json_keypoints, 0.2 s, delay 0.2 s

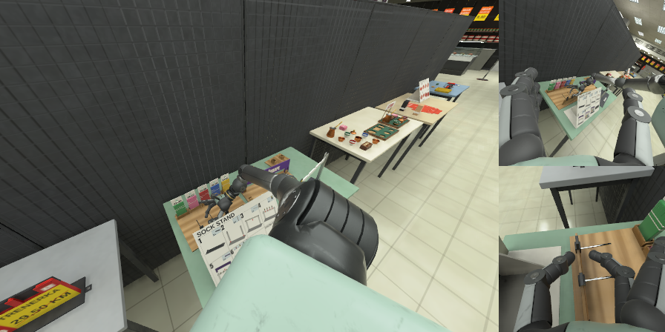R 519 -395 139, 36 73 -58, 89 -45 0, 21, tips 0 -20 144, 23 102 129, 0 19 147, -23 102 129. L 455 157 598, 29 -95 -7, -88 -30 38, 126, tips 0 76 145, 23 -74 147, 0 -74 147, -23 -74 147. Base. Head -60 40. Camera 97 -75 892, 38 -67 -64, -87 -50 0
{"right": {"points": [475.6, -481.7, 208.7, 501.0, -385.4, 138.8, 537.5, -403.8, 138.7], "thumb": [0.0, -19.9, 144.4], "index": [23.0, 102.4, 129.4], "middle": [0.0, 18.8, 146.9], "ring": [-23.0, 102.3, 129.2]}, "left": {"points": [419.7, 271.5, 606.0, 390.5, 135.4, 624.9, 518.8, 178.7, 570.1], "thumb": [0.0, 75.7, 144.9], "index": [23.0, -74.1, 146.5], "middle": [0.0, -74.1, 146.5], "ring": [-23.0, -74.1, 146.5]}, "base": [0.0, 0.0, 0.000], "head": [-1.048, 0.691]}

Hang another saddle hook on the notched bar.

{"right": {"points": [477.9, -467.3, 199.8, 501.6, -369.6, 131.1, 538.7, -387.5, 130.8], "thumb": [0.0, -20.6, 144.3], "index": [23.0, 102.4, 129.6], "middle": [0.0, 18.7, 146.9], "ring": [-23.0, 102.4, 129.1]}, "left": {"points": [420.0, 271.4, 605.9, 390.8, 135.3, 624.8, 519.2, 178.6, 570.1]}, "head": [-1.046, 0.691]}
